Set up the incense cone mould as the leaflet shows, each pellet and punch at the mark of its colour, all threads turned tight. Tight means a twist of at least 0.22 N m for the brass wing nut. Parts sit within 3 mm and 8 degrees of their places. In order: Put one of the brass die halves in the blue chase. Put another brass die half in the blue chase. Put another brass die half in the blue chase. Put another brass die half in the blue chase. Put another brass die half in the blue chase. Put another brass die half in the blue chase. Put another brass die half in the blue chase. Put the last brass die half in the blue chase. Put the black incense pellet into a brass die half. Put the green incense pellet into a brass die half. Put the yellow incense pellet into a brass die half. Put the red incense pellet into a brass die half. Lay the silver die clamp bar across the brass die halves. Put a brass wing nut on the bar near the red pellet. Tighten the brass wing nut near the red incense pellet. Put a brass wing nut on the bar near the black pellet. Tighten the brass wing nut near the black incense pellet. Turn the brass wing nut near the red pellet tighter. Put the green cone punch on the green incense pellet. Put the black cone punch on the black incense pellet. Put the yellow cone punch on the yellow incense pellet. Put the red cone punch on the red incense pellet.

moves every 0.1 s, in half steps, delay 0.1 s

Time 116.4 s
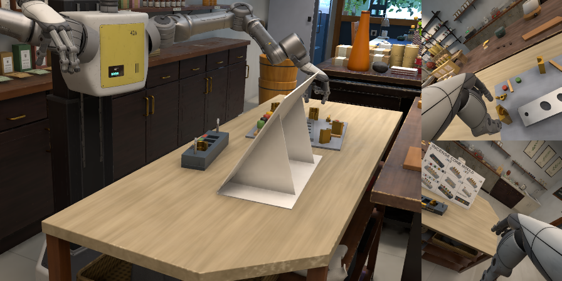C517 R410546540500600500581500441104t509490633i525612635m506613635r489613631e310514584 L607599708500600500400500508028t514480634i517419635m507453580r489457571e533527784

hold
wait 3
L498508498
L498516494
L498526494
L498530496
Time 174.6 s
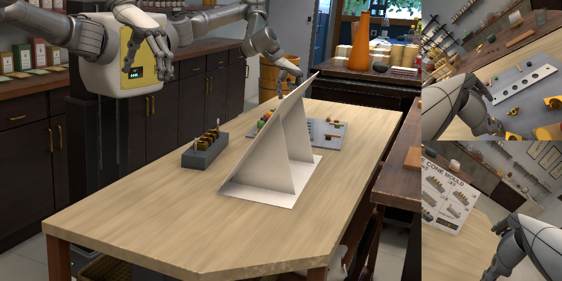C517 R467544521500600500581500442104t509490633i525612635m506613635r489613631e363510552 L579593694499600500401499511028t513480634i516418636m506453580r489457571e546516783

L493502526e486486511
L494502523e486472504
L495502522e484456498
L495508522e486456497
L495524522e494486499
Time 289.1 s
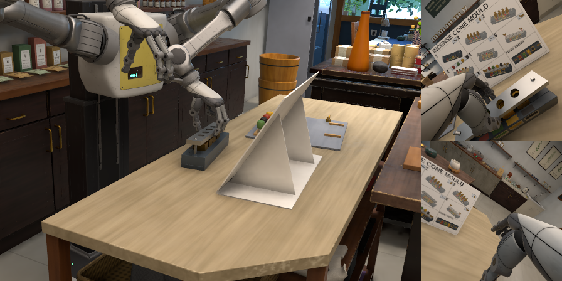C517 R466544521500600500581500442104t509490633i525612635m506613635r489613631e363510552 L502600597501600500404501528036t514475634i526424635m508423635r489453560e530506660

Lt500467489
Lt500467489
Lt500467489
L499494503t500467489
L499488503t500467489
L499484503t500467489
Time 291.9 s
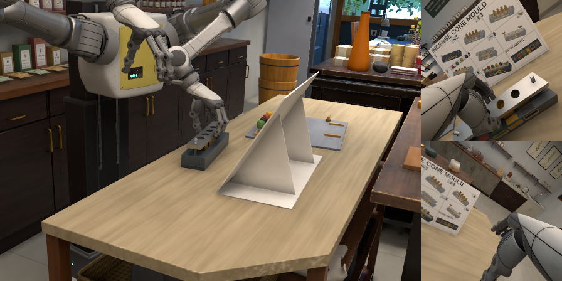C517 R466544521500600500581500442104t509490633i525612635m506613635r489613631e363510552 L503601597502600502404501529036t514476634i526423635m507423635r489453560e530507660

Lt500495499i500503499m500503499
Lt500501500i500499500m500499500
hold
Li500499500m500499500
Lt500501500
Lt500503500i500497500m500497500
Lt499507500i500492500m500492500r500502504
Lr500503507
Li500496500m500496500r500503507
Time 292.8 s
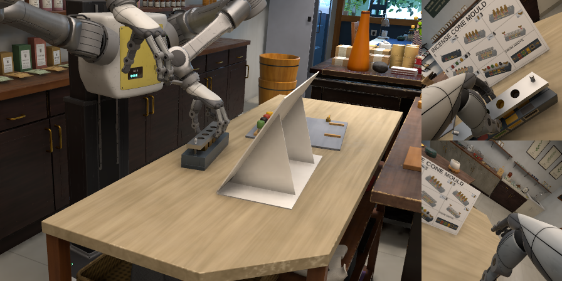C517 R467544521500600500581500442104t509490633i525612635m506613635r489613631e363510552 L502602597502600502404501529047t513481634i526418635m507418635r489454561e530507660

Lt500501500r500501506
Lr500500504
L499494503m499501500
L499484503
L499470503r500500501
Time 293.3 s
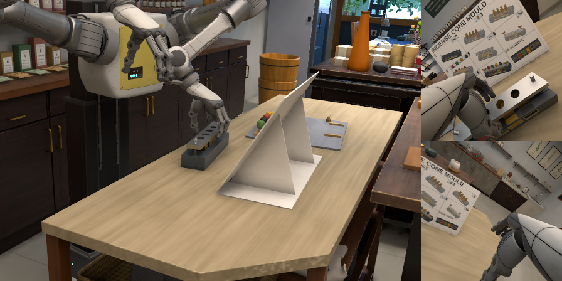C517 R467544521500600500581500442104t509490633i525612635m506613635r489613631e363510552 L502601597502600502404501529054t513485634i526414635m507414635r489456570e530507660

L499460503498500501500
L501456504
L501460504498500504500
L499470503
Le497490502
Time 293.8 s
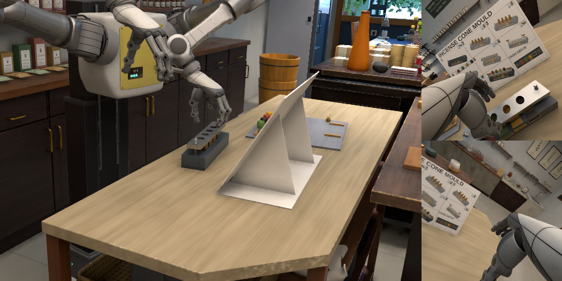C517 R466544521500600500581500442104t509490633i525612635m506613635r489613631e363510552 L502592597501600500404500529054t513485634i526414635m506414635r489456571e531501663

hold
L499498503
hold
hold
Lt499503501i498495501m500507497
Lt498512502i496486502m499524484
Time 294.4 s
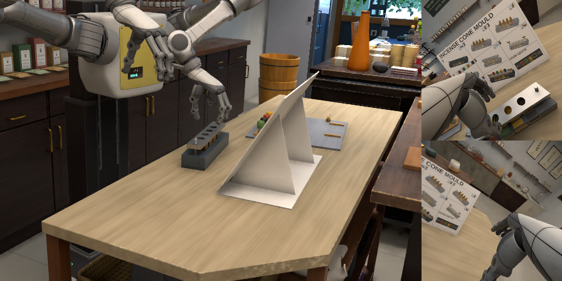C517 R467544521500600500581500442104t509490633i525612635m506613635r489613631e363510552 L503591597500600500404500529054t513485634i526414635m506414635r489456571e531500664

Lt497520500i494480500m499534464
Lt497520498i494482498m500526456
Lt498513497i495488497m501513468
hold
Lm501502493
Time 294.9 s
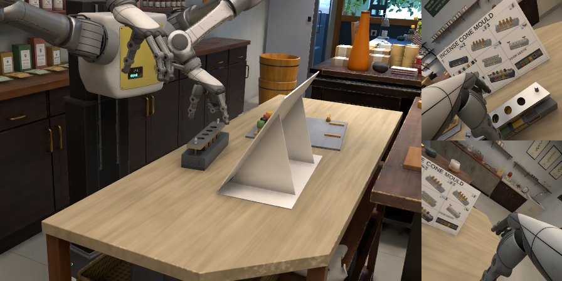C517 R467544521500600500581500442104t509490633i525612635m506613635r489613631e363510552 L503591597500600500404500528071t509508634i518390635m506451588r489456571e531500664

Lt500501500m500500495
Lm500500496
hold
hold
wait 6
L516498518t501495501i500507501
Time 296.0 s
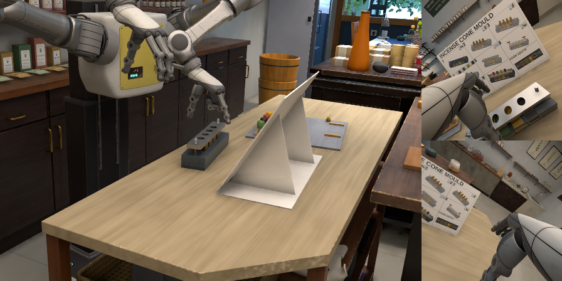C517 R467544521500600500581500442104t509490633i525612635m506613635r489613631e363510552 L503591597500600500404500529073t509510633i517387634m507453580r489456571e531500664

L536498536t501492501i499510501
L559498557t502490501i500512501
L576498572t502490500i500510500
L589498583500502500500t502490500i500510500e563494593
L593500588t502490500i500510500e560494604
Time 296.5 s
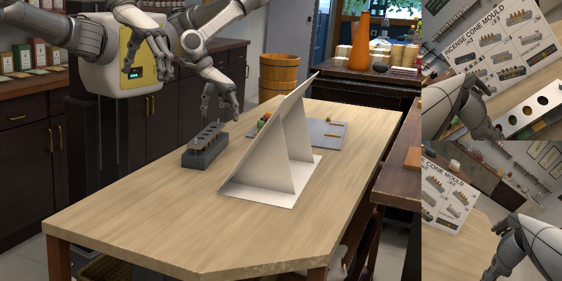C517 R467544521500600500581500442104t509490633i525612635m506613635r489613631e363510552 L514591607500600500404500529055t511499634i517401635m507453580r489456571e540499675

L594500589500502500500t502490500i500511500e559500612
L594498589500502500500t502490500i500511500e553504618
L597498590t502490500i500511500e545508624
L595500591500502500500t502491500i500511500e535512627
L595500591502504499500t501492500i499505500e527514630
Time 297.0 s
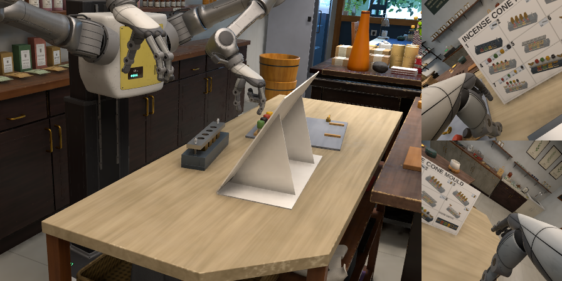C517 R467544521500600500581500442104t509490633i525612635m506613635r489613631e362510552 L538591629500600500405500531031t513483634i517419635m507453580r489456571e555498706

L594498589t501493500i499505500e516514628
L596498588500502500500t499500500i500504500e506516627
L596498588500502500500t500490497i502516496m500500498r500500498e498516625
L597498590t500499500i500501500m500500501r500501500e489518619
L595500591499502498500t500498500i500501500m500500501r500500501e482518612
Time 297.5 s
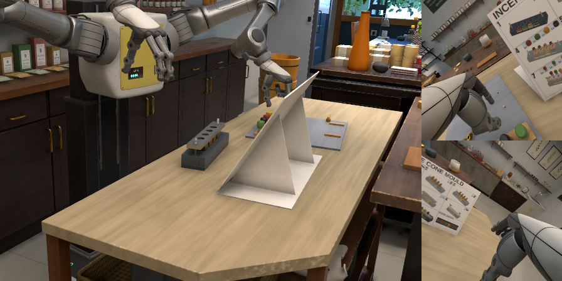C517 R467544521500600500581500442104t509490633i525612635m506613635r489613631e362510552 L563590652499600500406499533016t515474634i517430635m507453579r489456571e558502740

L594500589499504498500t500490498i501507498m500500499r500500499e476516602
L596498588t500500501i499497501m500499500r500499500e473516591
L596498588500502500500i499494501m500500501e473516580
L595498591500502500500r500500501e473514568
L594498589e475514557
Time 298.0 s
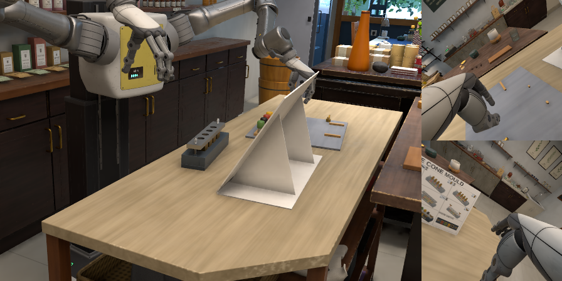C517 R467544521500600500581500442104t509490633i525612635m506613635r489613631e362510552 L589591675500600500407500536012t515470634i517430635m507453580r489456571e552506767

L596498588499502498500e477512546
L596504588e484516537
L591512584e491522527
L571538568
L549564549
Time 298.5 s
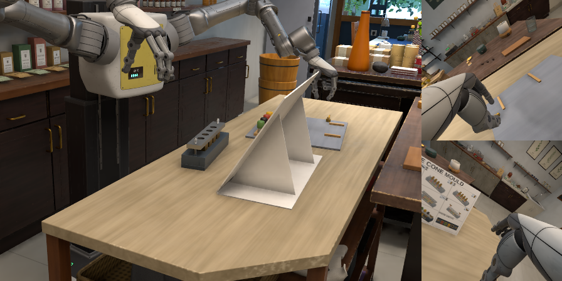C517 R467544521500600500581500442104t509490633i525612635m506613635r489613631e362510552 L613592698499600500407499538015t515472635i516427635m507453581r489456571e546510779

L525568524501502497500
L507556507
L497530499
hold
hold
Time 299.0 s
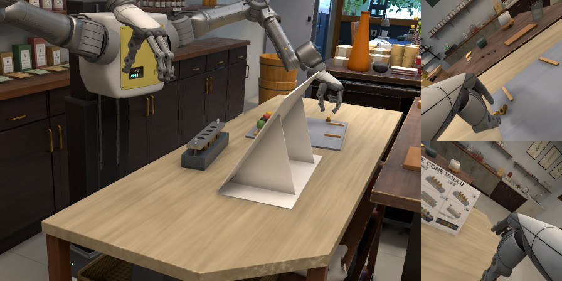C517 R467544521500600500581500442104t509490633i525612635m506613635r489613631e362510552 L620606704500600500408500538015t515472635i516427635m507453581r489456571e549516779

hold
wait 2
L497500499
hold
L497498499
hold
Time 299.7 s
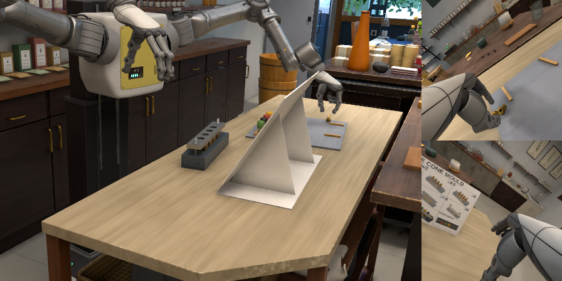C517 R467544521500600500581500442104t509490633i525612635m506613635r489613631e362510552 L620606704500600500408500538015t515472635i516427635m507453581r489456571e549516779

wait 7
L501508497
L503518493
L503528493
L501532497
L500528500
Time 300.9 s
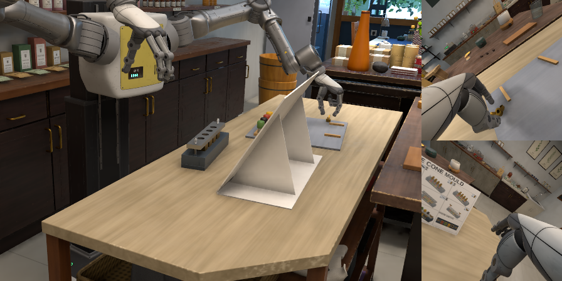C517 R467544521500600500581500442104t509490633i525612635m506613635r489613631e362510552 L621610702500600500408500538015t515472635i516427635m507453581r489456571e550518777

L498520501
L498510501
hold
hold
hold
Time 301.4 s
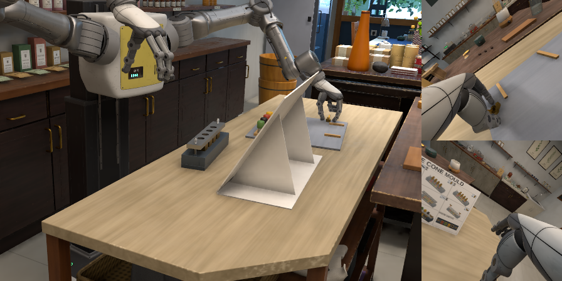C517 R467544521500600500581500442104t509490633i525612635m506613635r489613631e362510552 L621614703500600500408500538016t515472635i516427635m507453581r489456571e552520776

Lt501495500i500502500
Lt501493500i500504500
hold
Lt501493499i500504500
Li500504500
Lt500499499i500502500
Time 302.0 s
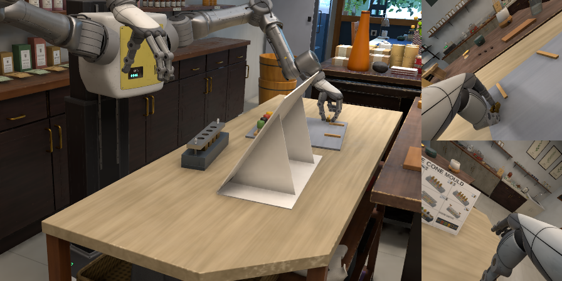C517 R467544521500600500581500442104t509490633i525612635m506613635r489613631e362510552 L621614702500600500408500538007t516466634i517432635m507453581r489456571e552520776

L498500501t500495499i500504499m500500499r500500499
Lt501491498i501507498m500500497r500500497
Lt501488497i502510497m500500496
Lt501490497r500500497
L498486501t501490497i502511497m500500497r500500497
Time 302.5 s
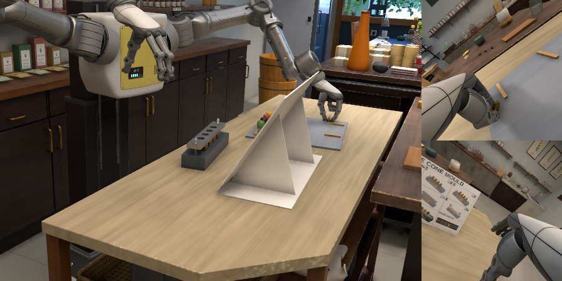C517 R467544521500600500581500442104t509490633i525612635m506613635r489613631e362510552 L621614702500600500408500538003t516463634i517433635m507453577r489456568e552520776

L498462501t500492498i501509497m500500497r500500497
L495432496t500496499i500505498m500500497r500500497e488464503
L486404490t500497499i500504499m500500497r500499497
L471392474t500495499m500500497
L451396453501502502500t500494499i501506499r500499499
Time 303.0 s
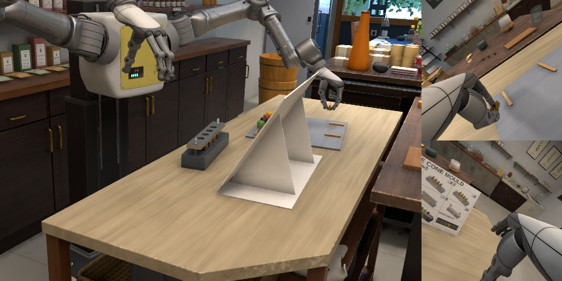C517 R467544521500600500581500442104t509490633i525612635m506613635r489613631e362510552 L619599701501600500408501538004t516464634i517433635m507453573r489456564e549514778

L430422436501504502500t500493498i501507498m500499498r500499499
L413454421t500492497i501509497m500499498r500499498e507476474
L403480413501504502500t500491497i501509497m500499497e518480457
L401492410t501490497i502510497r500499498e526486448
L399498411500504500500t501489497e529488438
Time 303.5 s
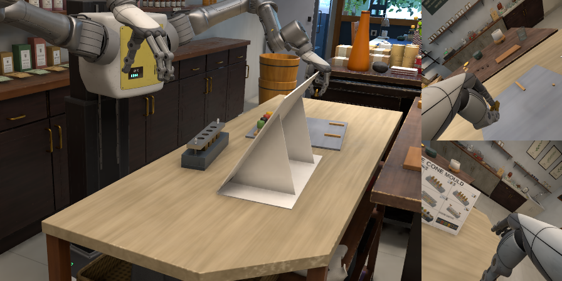C517 R467544521500600500581500442104t509490633i525612635m506613635r489613631e363510552 L599585682500600500409500541004t516463634i517434635m507452569r489454561e548507775

L396500413500504500500t501490497m500500499e529486431
L395500416t500490497e530486421
L396500417501504502500t501490497e529486412
L394498418t501490497e526484404
L393498419498504501500t501490497e521482396
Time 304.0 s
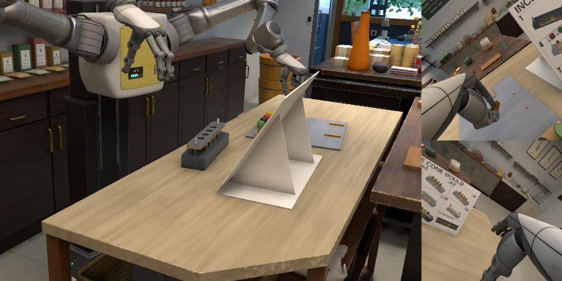C517 R467544521500600500581500442104t509490633i525612635m506613635r489613631e362510552 L573586659500600501410500543004t516463634i517434635m507452568r489453560e555504757

L394498421498504501500e515482388
L392498422500504500500e510484379
L392500425501504502500e499484374
L389498429499504503500e489484373
L384498435498504501500e479484373
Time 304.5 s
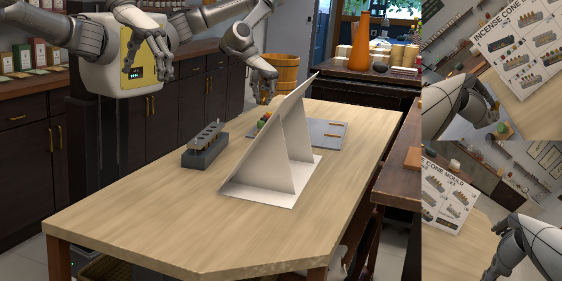C517 R467544520500600500581500442104t509490633i525612635m506613635r489613631e362510552 L545586638500600500411500546004t516463634i517434635m507452568r489453560e558499728

L381498442500504500500e471484371
L382502450e463488376
L390506459e459494386
L413520473499502503500e467508409
L449532488
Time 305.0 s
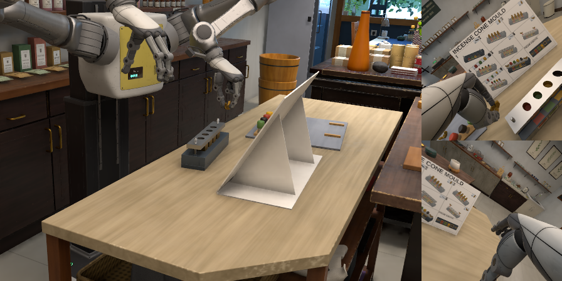C517 R466544520500600500581500442104t509490633i525612635m506613635r489613631e362510552 L515587624500600500412500548004t516463634i517434635m507452568r489453560e550495695

L480532499
L497518502t501492498i501508498
Lt501495499i500505499
Lt501496499i500504499m500500502r500501502
Lm500501503
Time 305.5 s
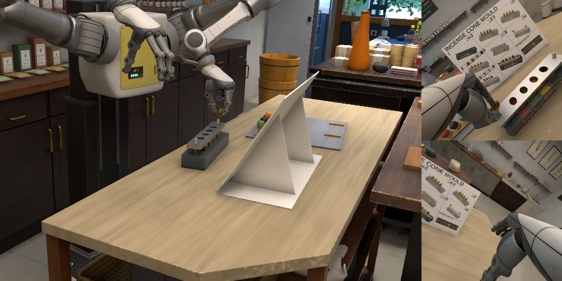C517 R467544521500600500581500442104t509490633i525612635m506613635r489613631e363510552 L511592623499600500412499548004t516463634i517433635m507452568r489453560e548499687

Lm500501503r500501503
Lm500500502
L502498506499500498500
hold
hold
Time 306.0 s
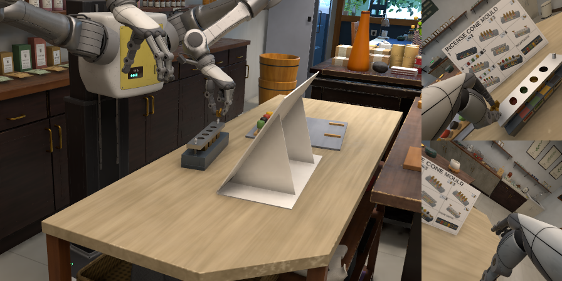C517 R467544521500600500581500442104t509490633i525612635m506613635r489613631e362510552 L511592623500600500412500548004t516463634i517433635m507452571r489455564e548499687

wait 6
L499500503
L498504504501500497500
L495508503
L497510502499500498500
L499512503
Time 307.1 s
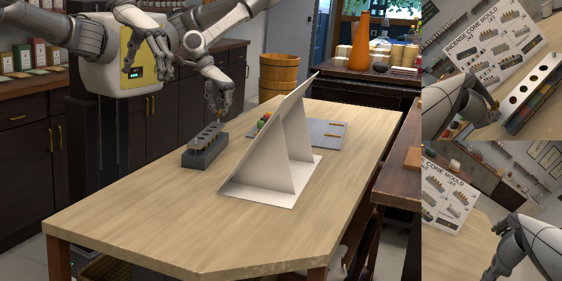C517 R467544521500600500581500442104t509490633i525612635m506613635r489613631e362510552 L511593623501600500413501548004t516463634i517433635m507452571r489455564e548500686

L501512504
L499510503
L499510503
L498510504
L499506503
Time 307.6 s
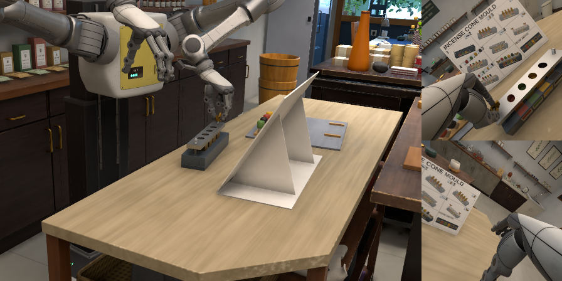C517 R467544521500600500581500442104t509490633i525612635m506613635r489613631e362510552 L511596623501600500413501548004t516463634i517433635m507452571r489455564e548503684

L499502503
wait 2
Lt500497499i500504499m500500501
Lt500499500i500502500
Lt500501500i500499500m500500499
Lm500500499
Lt500501500i500499500
Lt500501500i500499500
Lt500502500i500497500
Lt499507500i500494500m500500502r500501502
